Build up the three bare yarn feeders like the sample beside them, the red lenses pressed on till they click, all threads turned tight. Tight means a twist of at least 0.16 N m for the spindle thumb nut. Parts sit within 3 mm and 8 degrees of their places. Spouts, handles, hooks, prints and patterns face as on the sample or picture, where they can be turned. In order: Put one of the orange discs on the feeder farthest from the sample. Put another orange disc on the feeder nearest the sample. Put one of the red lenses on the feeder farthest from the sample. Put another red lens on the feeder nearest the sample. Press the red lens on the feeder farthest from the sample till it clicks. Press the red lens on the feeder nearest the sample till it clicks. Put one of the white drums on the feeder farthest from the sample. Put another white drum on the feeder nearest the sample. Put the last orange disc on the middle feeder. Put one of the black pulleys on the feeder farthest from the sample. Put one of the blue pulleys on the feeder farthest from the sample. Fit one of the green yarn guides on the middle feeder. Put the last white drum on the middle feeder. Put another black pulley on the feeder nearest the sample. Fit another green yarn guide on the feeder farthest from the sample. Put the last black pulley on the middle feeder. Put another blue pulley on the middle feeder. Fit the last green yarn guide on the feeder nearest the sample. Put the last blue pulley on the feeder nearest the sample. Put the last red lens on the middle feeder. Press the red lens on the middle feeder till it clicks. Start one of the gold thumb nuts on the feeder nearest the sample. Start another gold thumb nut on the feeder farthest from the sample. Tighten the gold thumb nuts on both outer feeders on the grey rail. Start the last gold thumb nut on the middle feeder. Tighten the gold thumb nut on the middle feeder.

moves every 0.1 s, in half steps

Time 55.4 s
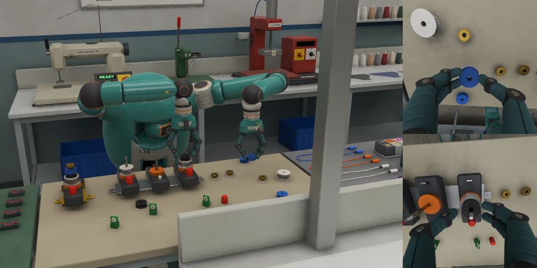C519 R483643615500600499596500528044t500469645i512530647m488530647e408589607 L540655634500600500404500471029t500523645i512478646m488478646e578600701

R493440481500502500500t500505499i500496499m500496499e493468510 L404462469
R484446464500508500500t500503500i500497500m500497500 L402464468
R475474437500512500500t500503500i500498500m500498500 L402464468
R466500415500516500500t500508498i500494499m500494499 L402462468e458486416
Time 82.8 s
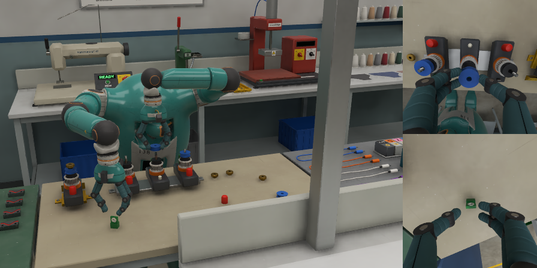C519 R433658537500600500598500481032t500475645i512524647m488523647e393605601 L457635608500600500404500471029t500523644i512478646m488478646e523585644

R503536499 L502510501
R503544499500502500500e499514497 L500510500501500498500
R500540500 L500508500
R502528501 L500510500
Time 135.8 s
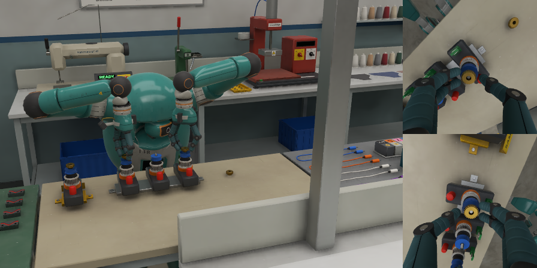C519 R433639599500600500439500579033t500474646i512524646m488524646e360597607 L483640616500600500594500467033t500526646i512476647m488476646e543575660

R500500500500404500500t500509500i500492500m500492500 L501500503499402502500t500491500i500506500m500508500
R499500502500424500500t500503499i500499500m500499500 L499500502499424502500t500490500m500510500e493480510
R502500501501452498500t500508498i500495499m500495499 L499500502500452500500t500495500i500506500m500505500
R500500500500480500500t500505500i500495500m500495500 L500500500500480500500i500506500m500500499
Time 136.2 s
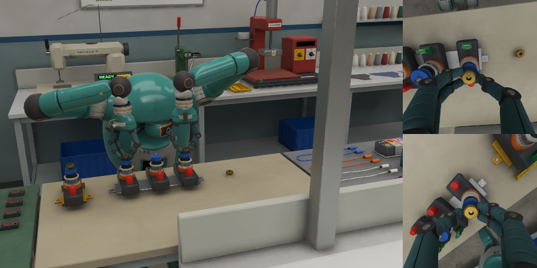C519 R433639599501600501409500542023t500480645i512520646m488520646e361599607 L483640616500600500599500516022t500520646i512481647m488481647e542571662

Rt500503500i500496500m500496500 Lt500495498i500503499m500503499
R500500500500500500500t500498501i500496501m500501501 Lt500488496i500506498m500508498
Rt500503499i500499499m500498499 Lt500486495i500508497m500511497
R500502500500524500500t500510497i500494498m500493498 L500500500500526500500
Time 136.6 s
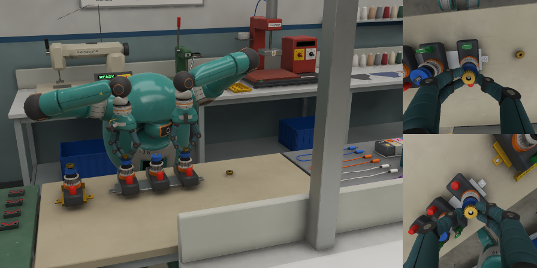C519 R433639599500600501410500543021t500481645i512518647m488519647e361599606 L483640616500600500599500513019t500518646i512482647m488482647e542571662

R500502500500570500500t500515494i500491496m500488496 L499500497500570500500i500509497
R498500499500600500500t500511496i500493498m500491497e492482507 L499500497501600498500
R498500499500610500500t500511496i500492497m500490497 L499500497501608498500
R498500499500610500500 L499500497500610500500
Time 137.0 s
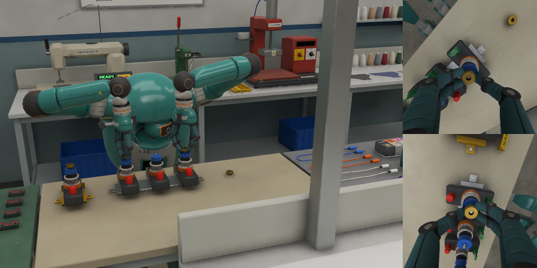C519 R433639599501600500462500592019t500482645i512517646m488519646e360596608 L483640616500600500583500444019t500518646i512482647m488482647e543575660

R498500499500610500500 L499500497500610500500
R500500500499612502500e497484505 L498500499498612499500e503516493
R500500500500612500500 L498500499499612497500
R500500500500612500500 L498500499501610498500
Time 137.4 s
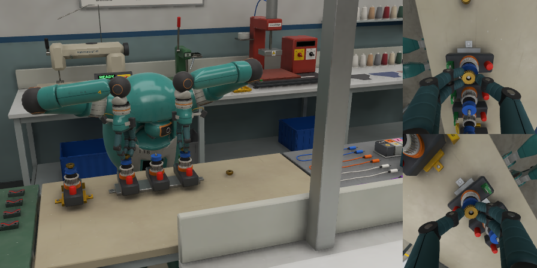C519 R433639599501600499543500590019t500482645i512517646m488519646e359594609 L483640616500600500514500401019t500518646i512482647m488482647e545580658

R500500500500610500500t500513495i500490497m500489496e497486505 L498500499500610500500
R500500500500610500500t500515494i500489496m500488496 L497500501500612500500
R500500500500612500500i500488496m500487496 L497500501498610499500e502518492
R500500500502610501500 L497502501499610497500
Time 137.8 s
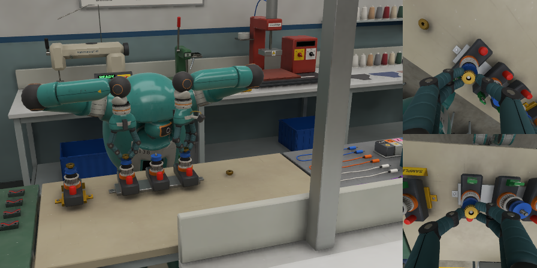C519 R432639600500600499596500529018t500483645i512517646m488518646e359591610 L482640616500600500436500423019t500518646i512482647m488482647e545585656

R500500500500610500500e502484505 L497500501500610500500
R501500498500610500500 L499500502500610500500
R501500498500610500500 L499502502500610500500e501516494
R501500498500612500500 L499502502501610498500
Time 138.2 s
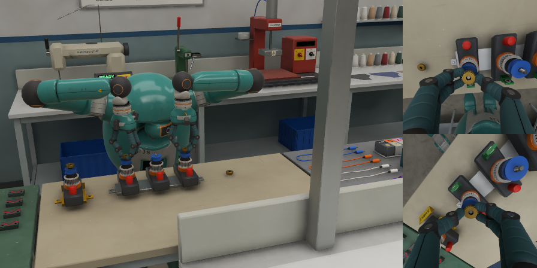C519 R433639600500600500586500449018t500482645i512517646m488518646e359588611 L482640616500600500400500496019t500518645i512482647m488482647e546589654

R501500498500612500500e502484505 L499500502501610498500i500509496
R501500498500612500500 L499502502500612500500i500509497
R501500498500612500500 L501502503500612500500
R501500498502610501500e504486506 L501500503500610500500e504512495
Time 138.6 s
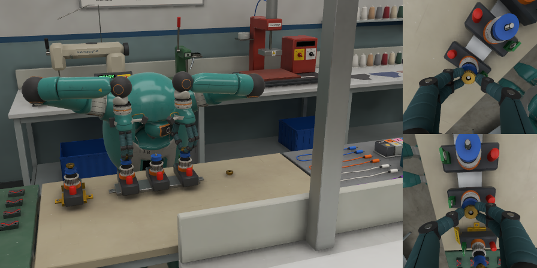C519 R433640600500600500529500404018t500482645i512517646m488518646e359585611 L482640617500600500423500564019t500518645i512482647m488482647e546593653

R501500498502610501500 L501500503500610500500t500487495i500510497m500511497
R501500498499612502500 L501500503500612500500i500510496
R501500498499610502500 L502502501501610498500
R501500498500612500500e501484507 L502502501501612498500t500486494i500512495m500513495
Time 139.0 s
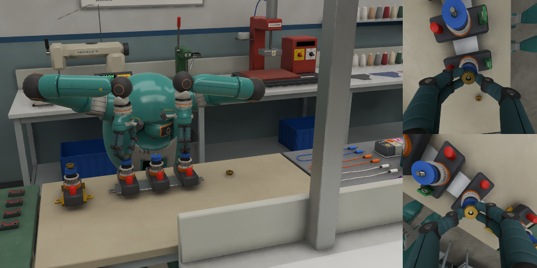C519 R433640600499600500440500420018t500482645i512517646m488518646e360583612 L482640617500600500506500600018t500517645i512482646m488482647e547597652

R499500497500610500500 L502500501500610500500t500484493i500513495m500514495
R499500497500598500500t500508497i500495498m500494498 L502502501500598500500t500492497i500507498m500507498e503510499
R501500498500576500500t500501500i500500501m500499500 L502502501500576500500t500501500i500500501m500500501
R500500500500548500500t500499500i500502500m500502500 L500500500500548500500t500502500i500498500m500498500
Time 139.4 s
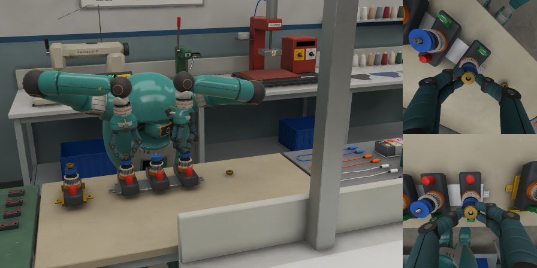C519 R433640600500600500404500473020t500481646i512518647m488519647e360580614 L483640617500600500566501575021t500518645i512480647m488481647e547599651

R500500500500522500500t500498500i500503500m500503500 L500502500501522498500t500503500i500497500m500497500
Rt500496500i500504500m500504500 Lt500503500i500496499m500496499
Rt500495500i500505500m500505500 L500500500t500506500i500494500m500495500
Rt500495500 Li500496500m500496500
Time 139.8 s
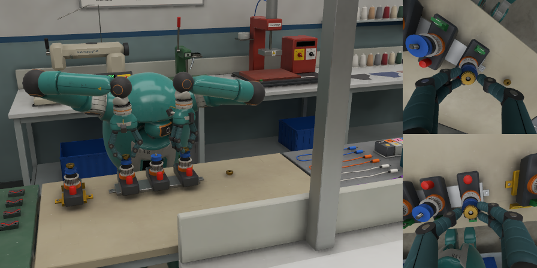C519 R433640600500600500402500478029t500477646i512522646m488523647e360579614 L483640617500600500570500572030t500523645i512476647m488477647e546600651

Ri500503500m500502500 Li500499500m500498500
Ri500502500
R500500500500474500500 L500500500499474502500
R500500500500432500500e499506497 L499500502499430502500
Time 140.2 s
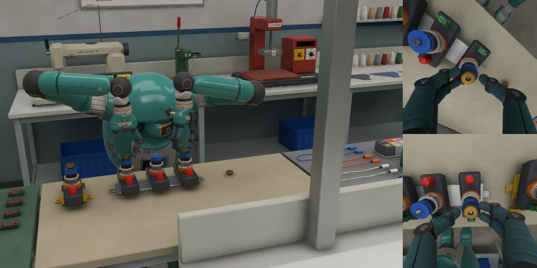C519 R433640600500600500407500464033t500474646i512524647m488525647e360580614 L483640617500600500558500582033t500525645i512475647m488475647e547599651

R499500502500402500500 L497500501500400500500
R499500502500394500500 L497498501500392500500e496482503
R499500502500392500500 L496500500500390500500
R499500502500392500500e499508497 L498500499499390502500e500478504
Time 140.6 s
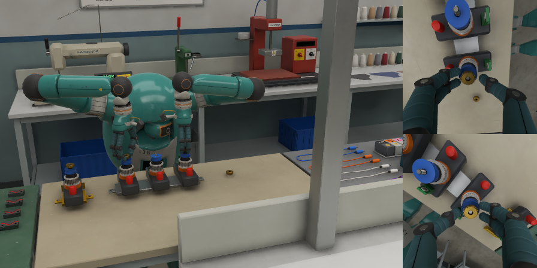C519 R433639600499600500461500408033t500474646i512524647m488525647e360583612 L482640617501600500481500598033t500525645i512475647m488476647e546596652

R497500501500392500500 L499500497499390502500
R498500499501392498500 L498500499501390503500
R498500499501392498500 L498500499502390501500
R498500499500392500500e499508497 L499500497500390500500e498480504
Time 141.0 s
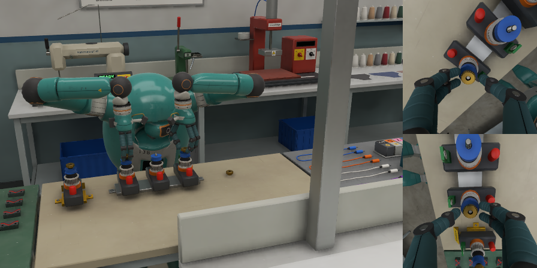C519 R433640600500600500541500409033t500474646i512524647m488525647e359586611 L482640617500600501414500551033t500525645i512475647m488475647e546593653

R498500499500392500500 L499498497500390500500
R500500500498392499500 L499498497499388502500
R498502499500392500500 L499500497500390500500e498478508
R498500499500390500500e497512496 L501500498500390500500
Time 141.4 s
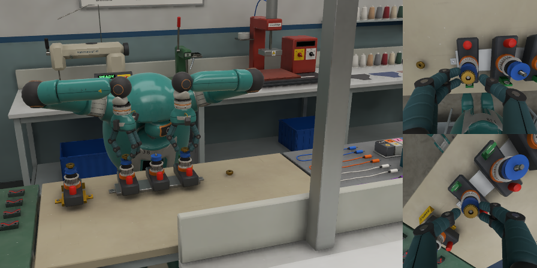C519 R432640600499600500594501467033t500474646i512524647m488525647e359588610 L482640616500600500404500471033t500525645i512475647m488475647e546588654

R499500497501392498500 L501500498500390500500
R501500498500392500500e499508497 L502500496499388502500
R501500498500390500500 L504500497499388502500
R501500498500392500500 L503500499500390500500
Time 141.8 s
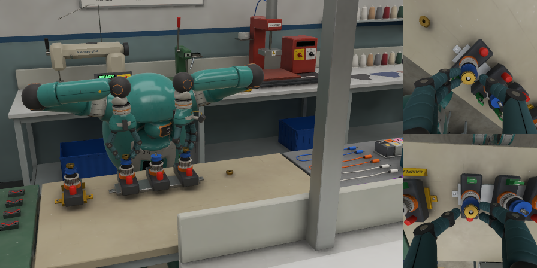C519 R432639599500600500593500537033t500474646i512524647m488525647e359591610 L482640616500600500448500414033t500525645i512475647m488475647e545584656

R501500498500392500500e500512496 L502498501500390500500e494476508
R501500498500392500500 L502500501500390500500
R503500499501392498500 L502500501499390502500
R502502501501392498500e500510496 L502500501501390503500e496480509
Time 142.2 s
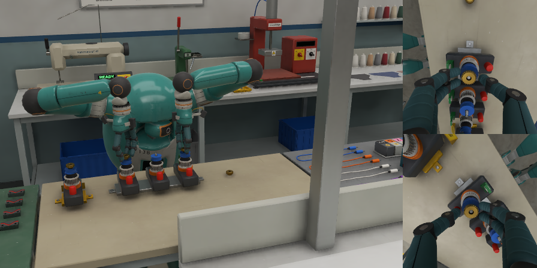C519 R433640599501600500527500596033t500474646i512524647m488525647e359594608 L483640616500600500539500408033t500525645i512475647m488475647e545580658

R500500500498392499500 L502500501501390503500
R500498500498390499500 L502498501500390500500
R502500501500390500500e504512495 L502500501500390500500e491476509
R503502499500392500500 L502500501500388500500
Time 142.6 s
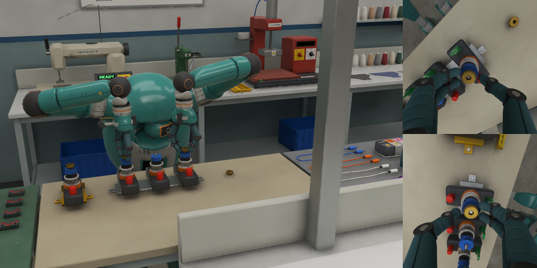C519 R433639599501600500448500585033t500474646i512524647m488525647e360596607 L483640616500600500594500467033t500525645i512476647m488475647e543575660

R502500501500404500500t500509500i500492500m500494500 L501500503499400502500t500492500i500508500m500506500
R502500501500426500500t500511500i500490500 L499500502499424502500t500490500i500510500
R500500500500452500500t500505500i500495500 L499500502502454501500t500495500i500505500
Rt500505500i500499500m500494500 L499500502500480500500t500498500i500500499m500506500
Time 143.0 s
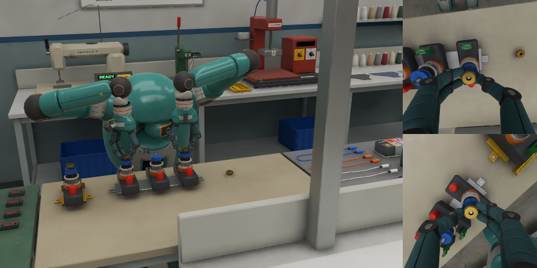C519 R433640599500600501414500551022t500481646i512519647m488520647e361599606 L483640616500600500599500515022t500520646i512481647m488480647e542572661

R500500500500496500500t500505498i500497499m500497499 L500500500t500498499i500502499m500502499
Rt500511496i500492498m500493498 L500500500500500500500t500491497i500507498m500505498
Rt500513495i500490497m500491497 Lt500486495i500511497m500508496
Rm500491497 L500500500500524500500t500481492i500514495m500513495
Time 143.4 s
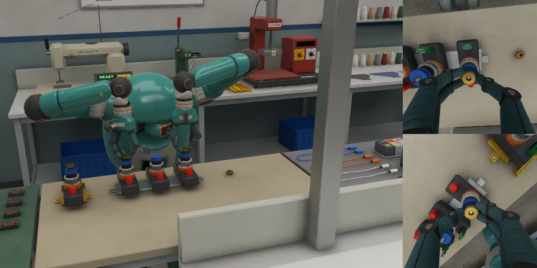C519 R433640599500600500414500551019t500482646i512517647m488519647e361599606 L483640616500600500599500514019t500518646i512482646m488482646e542572661

Rt500513495m500490496 L501500498500566500500t500477490i500517494m500516494e504510495
L499498497501596498500m500516494
Ri500491497 L499498497501606498500t500478490i500518494
L498500499500606500500i500518493
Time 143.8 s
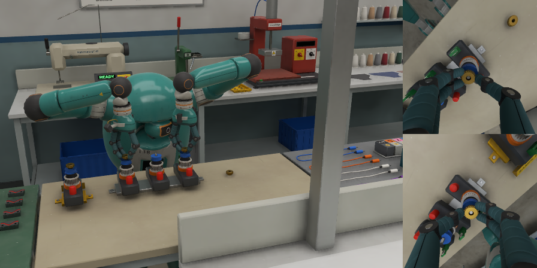C519 R433640599500600501414500551019t500482646i512517647m488519647e361599606 L483640616500600500589500454018t500517645i512482646m488482646e543575660

L498500499500604500500
L498500499498608499500e503516493
L498500499498608499500
L498500499501606498500
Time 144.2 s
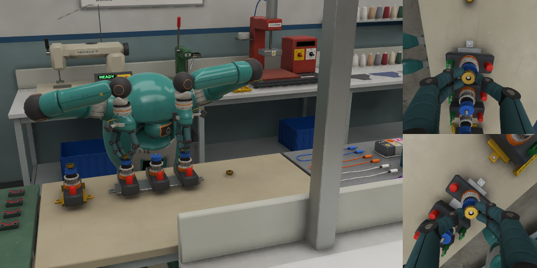C519 R433640599500600500414500551019t500482646i512517647m488519646e361599606 L483640616500600500520500402018t500517645i512482646m488482646e545580658

L497500501501606498500
L497500501498606499500
Rt500514495m500490497 L497500501498606499500e503514495
L499500502500606500500
